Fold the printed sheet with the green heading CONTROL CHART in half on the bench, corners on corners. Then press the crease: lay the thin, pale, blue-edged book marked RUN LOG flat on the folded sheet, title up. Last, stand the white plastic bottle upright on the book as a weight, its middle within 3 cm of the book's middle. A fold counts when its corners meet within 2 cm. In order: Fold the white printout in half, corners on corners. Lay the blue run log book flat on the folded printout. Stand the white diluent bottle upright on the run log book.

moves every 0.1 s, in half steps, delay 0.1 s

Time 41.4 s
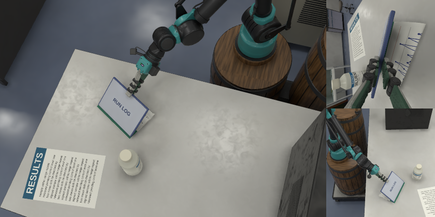C567 R437830411443562446545579543011

R503496501
hold
hold
R503500501
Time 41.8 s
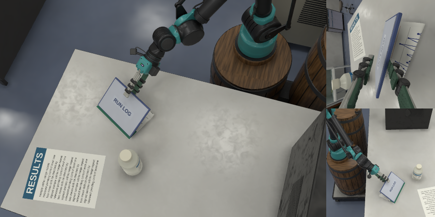C567 R437830411443562446545579542034

R507516507503500498500
R512532511506500494500
R513540513507500493500
R513542513509500492500
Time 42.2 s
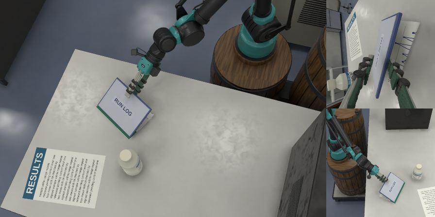C567 R438834412444564447546577544035

R511538510508500490500
R509530506508500490500
R505520504509500492500
R504512502509500492500
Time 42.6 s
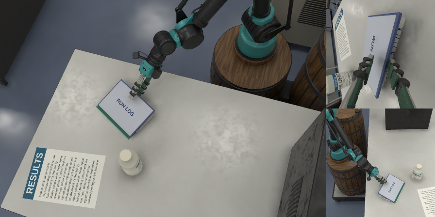C567 R440843414448570451551571548035

R503506501507500493500
R504504502506500494500
R507500507504500495500
R512498511
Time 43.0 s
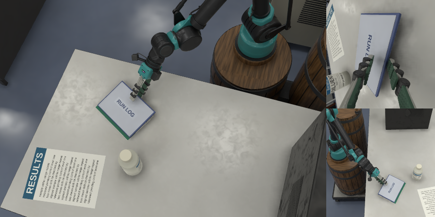C567 R440845414452575455554566552034

R515498516
R518496517
R521486517
R521478517
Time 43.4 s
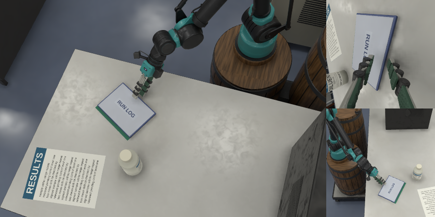C567 R443845417453576455555565553034

R513482513
hold
hold
hold
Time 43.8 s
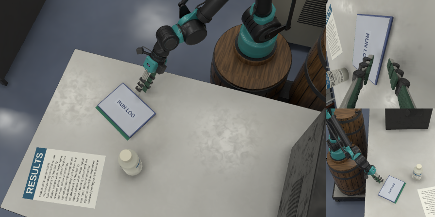C567 R446843420453576455555565553034

R500474500
R501448494503498501511
R501436473514486510500
R497440445524472522527
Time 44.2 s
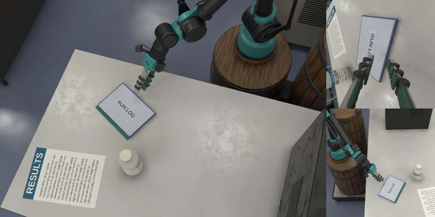C567 R446836419453577456554564555034

R496456417534458533500
R499472400540450539540
R504478390539448541538
R511476385537448542540
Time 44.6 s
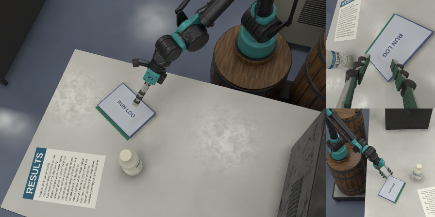C567 R445827400448576461516554583058

R517474384535450542528
R523472385533452540528
R531470387531454540500
R535470389528456539516
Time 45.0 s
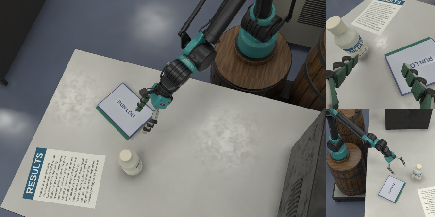C567 R449822375440569461470526592105

R525482395525460534500
R508498406520468527500
R488514434510482515500
R477524465502494506500
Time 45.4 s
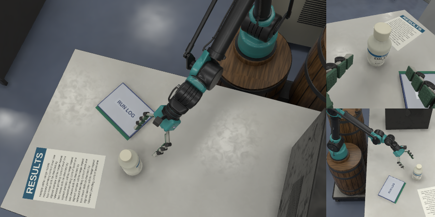C567 R452820353435562456444500583116

R482516488498498501500
R494502499
hold
hold
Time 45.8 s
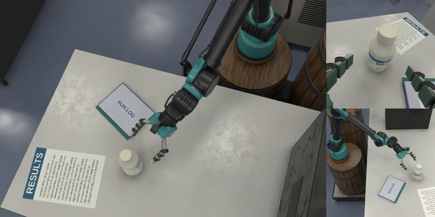C567 R449823350435562455443500582116

R501498502
hold
hold
R501496504
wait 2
